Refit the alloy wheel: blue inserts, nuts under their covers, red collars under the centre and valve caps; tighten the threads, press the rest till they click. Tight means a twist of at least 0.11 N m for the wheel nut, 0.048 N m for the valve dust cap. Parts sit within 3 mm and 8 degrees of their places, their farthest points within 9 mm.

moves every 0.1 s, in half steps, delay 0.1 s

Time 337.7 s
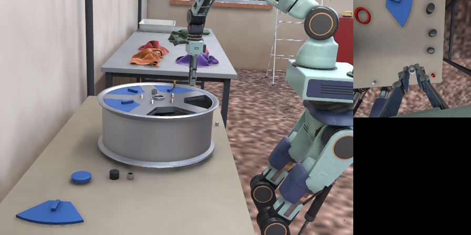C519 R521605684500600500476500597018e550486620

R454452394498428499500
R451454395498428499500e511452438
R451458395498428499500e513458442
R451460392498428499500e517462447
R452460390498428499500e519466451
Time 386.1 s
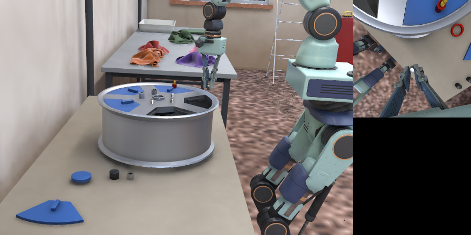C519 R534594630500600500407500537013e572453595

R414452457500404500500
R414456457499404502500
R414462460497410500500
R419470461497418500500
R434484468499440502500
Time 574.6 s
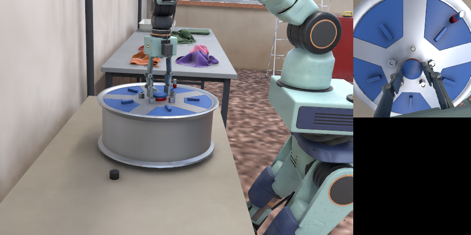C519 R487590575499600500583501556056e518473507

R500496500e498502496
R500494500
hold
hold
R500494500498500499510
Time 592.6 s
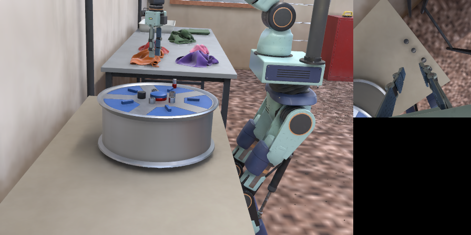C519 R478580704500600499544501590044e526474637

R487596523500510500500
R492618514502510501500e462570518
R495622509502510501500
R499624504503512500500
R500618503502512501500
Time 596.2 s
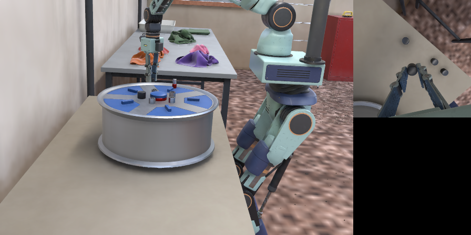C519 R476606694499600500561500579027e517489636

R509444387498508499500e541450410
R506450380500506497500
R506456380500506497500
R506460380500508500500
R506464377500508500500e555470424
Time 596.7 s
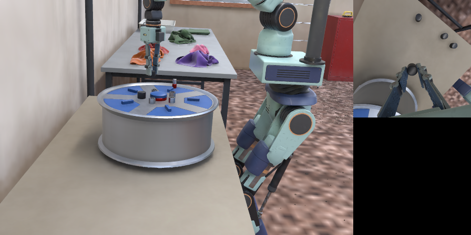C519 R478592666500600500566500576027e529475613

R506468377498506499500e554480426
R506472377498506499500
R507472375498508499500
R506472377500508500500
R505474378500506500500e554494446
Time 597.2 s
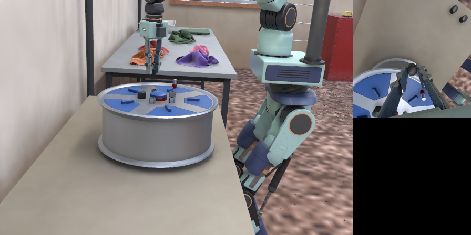C519 R480583629500600500571500570027e545468593

R506478374499506502500e552500447
R506484374497506500500e546506452
R505492381498506499500
R505502397500506500500
R504518431
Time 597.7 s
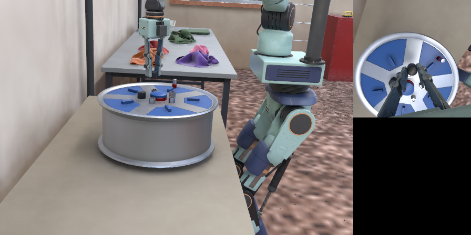C519 R482578595500600500575499566027e558469580

R502526466
R499520489
hold
hold
hold
hold
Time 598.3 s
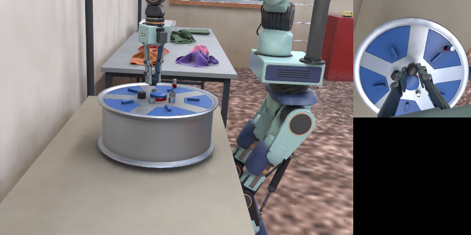C519 R483582588500600500576500565027e560471576

hold
R507504498498500499500
R512508497
R508508499497500500500
R503508500
R500510500
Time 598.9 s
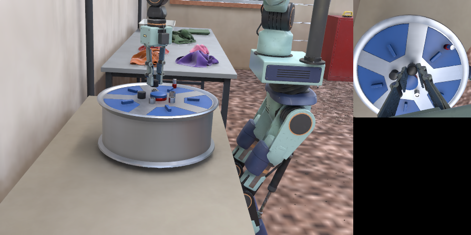C519 R484583588500600498576501565027e560471576

R500512500
hold
R500502500
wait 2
R500502500
R501506498
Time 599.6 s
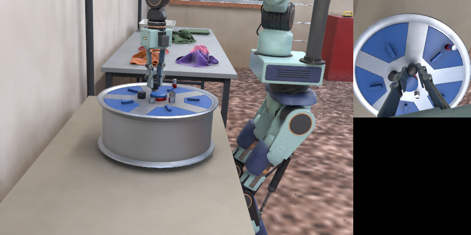C519 R484585588500600498576501565027e559472576

R501512498
R500516500
R500520500
R500520500
R500520500e495516491
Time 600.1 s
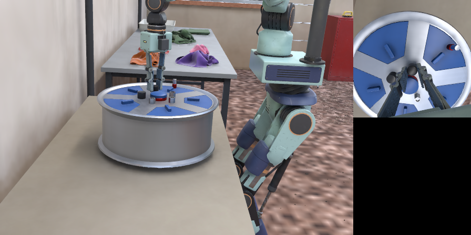C519 R485589588500600498576501565027e558473575

R500520500e496516489
R500526500e493514492
R500532500e489514494
R501532498e491514495
Re494512495
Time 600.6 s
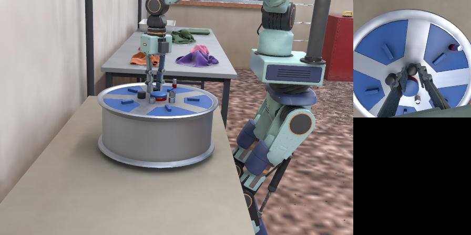C519 R485591588500600498576501565027e557475574

hold
hold
R500522500
R500512500
R500502500
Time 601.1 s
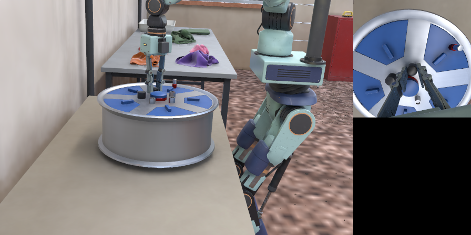C519 R485591588500600498576501565027e557475574

R500496500
R500494500
hold
hold
R500494500501500498517
hold
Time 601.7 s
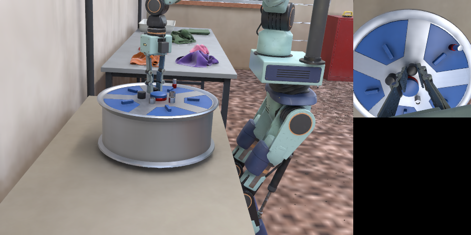C519 R485591588500600498576501565027e558474574

hold
R501500498500500500500
hold
hold
R500486500
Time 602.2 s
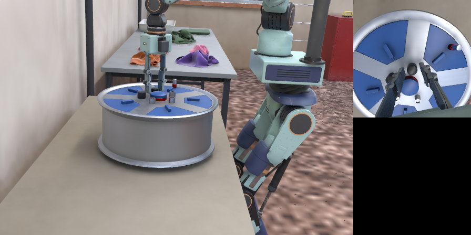C519 R485590588500600499576501565045e558474574

R500462500
R503444510
R507442526
R515458555500498500500
R525482591e502470532
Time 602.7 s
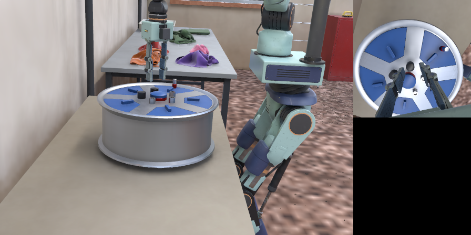C519 R485578591500600498576501565045e561468578

R530506616501498498500
R532522620501498498500
R534530621501498498500
R534534621501498498500e462494544
R532538617e455502544
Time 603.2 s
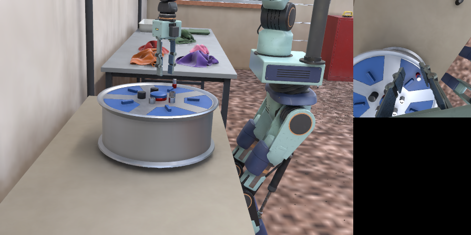C519 R494582623500600498575501567045e558461589

R532542617501496498500e449506549
R533544619e445508556
R533546619e443512565
R533546616502498501500e442518569
R530546616503496500500
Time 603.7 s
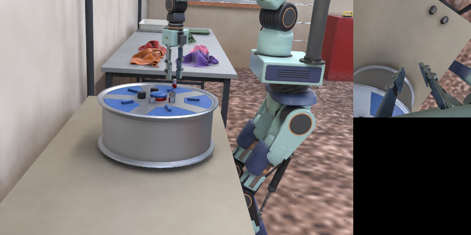C519 R502594655500600499573501568045e543463605

R530548613
R531550615500498500500
R531552612500498500500e452538592
R531556612502498501500e456548593
R526562605502498501500
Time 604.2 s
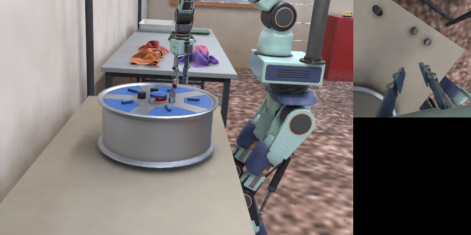C519 R510608687501600499571500570045e528472629

R527568604502498501500
R522566579503498500500
R514560544
R503544518
hold
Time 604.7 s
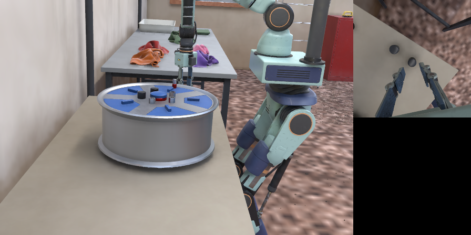C519 R515626708501600500570500571045e520486652

hold
hold
R500500500
R499510502e494510501
R496524505499498502500e491522508
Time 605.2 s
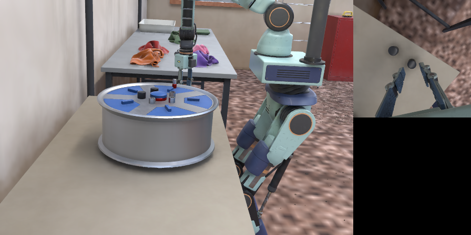C519 R515626708500600500570500571045e520488653

R495532503e490526515
R498534503500500500500e492526514
R499528502e494520511
R500518500
R500508500
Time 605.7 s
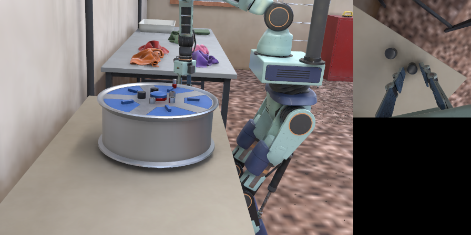C519 R514635709500600500570500571045e517494656

hold
hold
hold
R500500500500500500460
R500500500500500500460
R500500500500500500460
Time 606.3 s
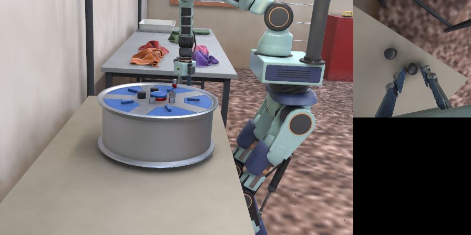C519 R515635709500600500570500571040e517495657

R500500500500500500465
hold
hold
hold
hold
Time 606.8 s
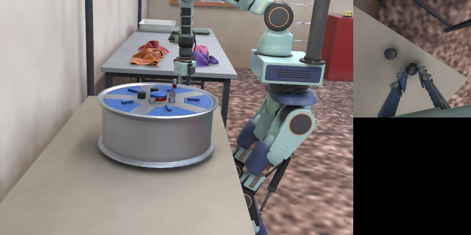C519 R515635709500600500570500571028e517495657

R500486500
R500462500
R499430492500496500500
R496404479498490499500
R494396459498484499500e531424432
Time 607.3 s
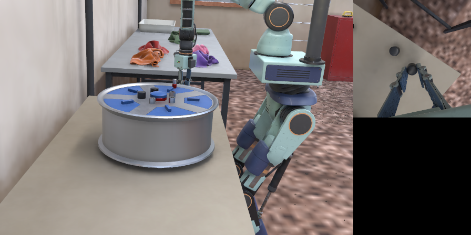C519 R514624707499600500568500573028e519488654

R491402434498480499500
R490412413500478500500
R489422402501478498500
R487434395500478497500
R486442389498478499500e560452412
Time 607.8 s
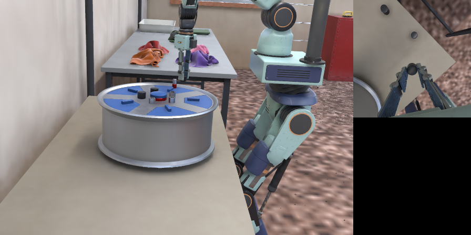C519 R512600687499600501553500585028e532467633

R486448386498478499500
R486452386498478499500
R485456384498478499500
R485460381498478499500
R485464381500478500500e565480447
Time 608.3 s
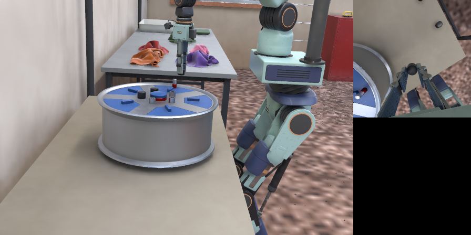C519 R509586655500600500535500594028e550455612

R484466382500480500500e561484452
R485468381497480500500e557488464
R485468381497478500500
R485472381498478499500
R483474377500478500500
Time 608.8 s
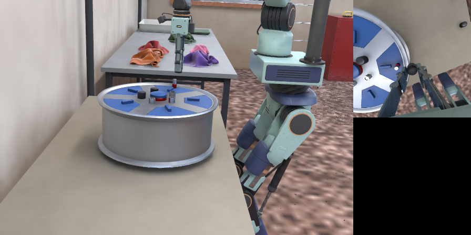C519 R505577622500600500515500599028e567451600

R485482378500480500500e526508464
R484486375497478500500e518514461
R487500382497480500500e507520459
R487518398497484500500e497526459
R490534426497488500500
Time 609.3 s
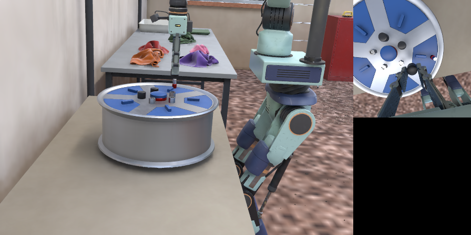C519 R502574589500600500496500600028e574453590

R495546465
R499538492499498502500
R500518500
hold
hold
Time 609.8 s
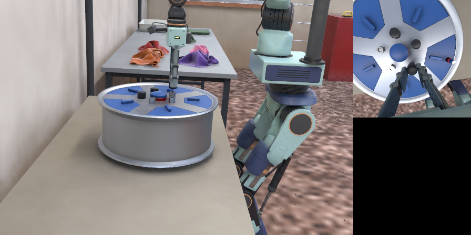C519 R501582582500600500492500600028e571459584

hold
hold
R499500502
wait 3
R500508500498500499500
R499514502
R499516502
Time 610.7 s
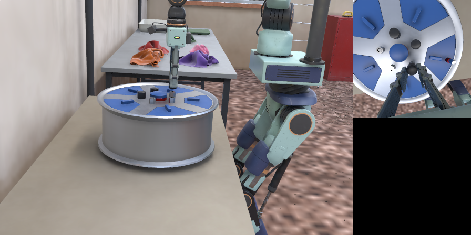C519 R501582582500600500492500600028e570459584

R500512500
R500508500
hold
hold
hold
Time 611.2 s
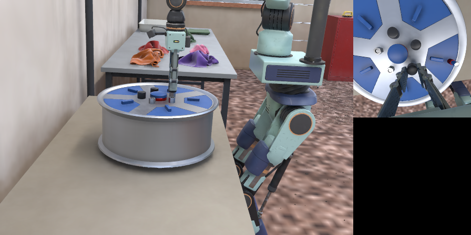C519 R501585582500600499492501600028e569460583

R500504500
R500508500
R500514500
R500516500
R500518500
R501518498499500502500
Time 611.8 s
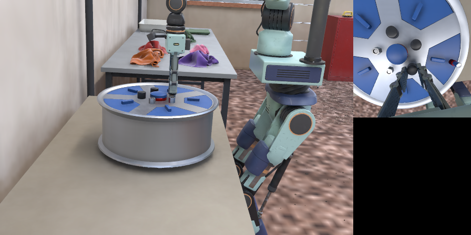C519 R501588582501600499492501600028e567461582

R501520498
R500518500
R500526500
R500532500
R500534500
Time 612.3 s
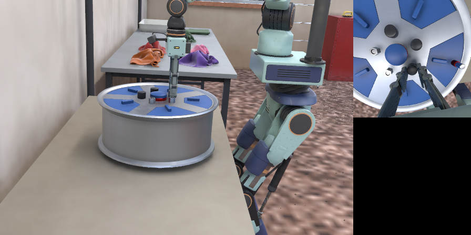C519 R501590582500600499492501600028e566462582

hold
hold
hold
R500520500
R500510500e499508492
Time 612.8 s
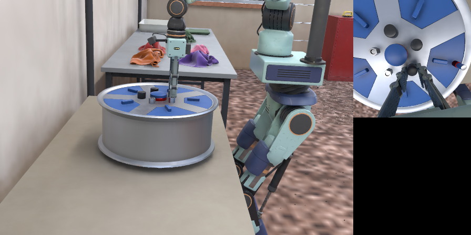C519 R501591582499600498491502600028e566462582

R500502500
R500494500
hold
R500492500
hold
hold
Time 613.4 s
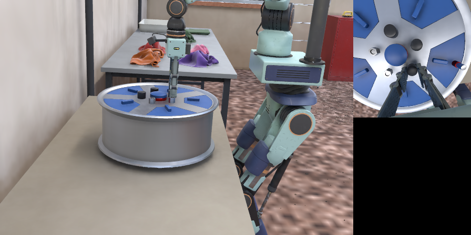C519 R501591582500600499492501600028e566462582

R500492500500500497516
hold
R500494500500500500500
hold
hold
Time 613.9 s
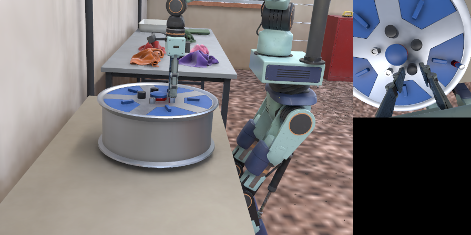C519 R501590582500600498491502600044e566462582

hold
R500488500
R500462500
R500444510
R500438526500502500500
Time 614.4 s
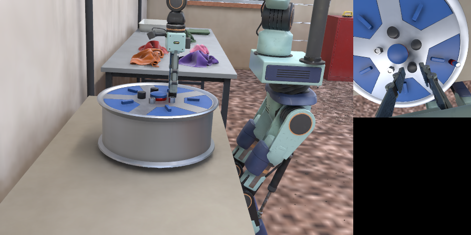C519 R501586582500600498491502600044e568460583

R499450558
R499468594501502498500e499476540
R499488617501504498500e484484539
R497502626e472488542
R496512630500504500500e463494540
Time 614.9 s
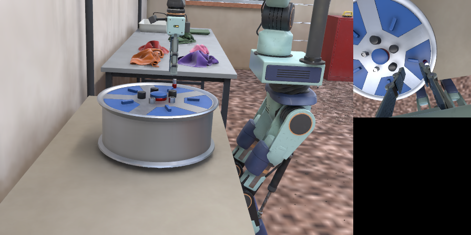C519 R500575601500600499494501600044e570453594

R499518627501504498500
R498522624501504498500
R497524626503504500500
R499526627503506500500e443516539
R498528621e441522542
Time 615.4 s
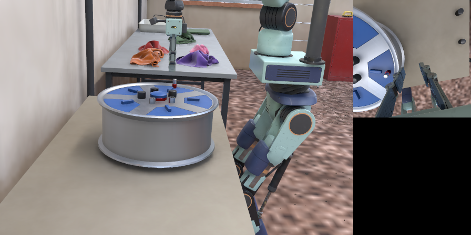C519 R499581639500600499498502600044e557453606

R497530623502504501500e437526550
R497532623502504501500e438528555
R499536620502504501500e437534563
R498542621503504500500
R498548618503504500500
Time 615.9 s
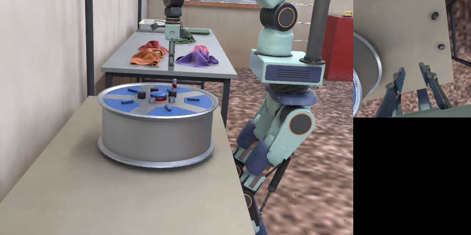C519 R498590673500600499502501600044e540460620

R497552616502504501500
R497560610502506501500e448558581
R498572606e449570580
R497588590502504501500e456576578
R499600566e464578571
